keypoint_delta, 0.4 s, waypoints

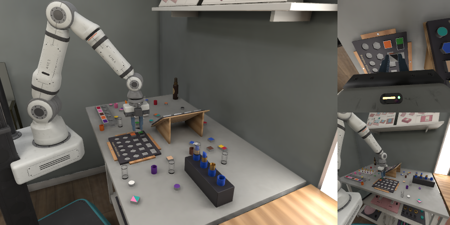R -146 504 969, 0 100 0, 94 0 35, 23. Base. Camera 567, 0 40 92, 100 -1 0

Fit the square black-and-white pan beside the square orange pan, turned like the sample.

R493528483505500498494500500 B500500500
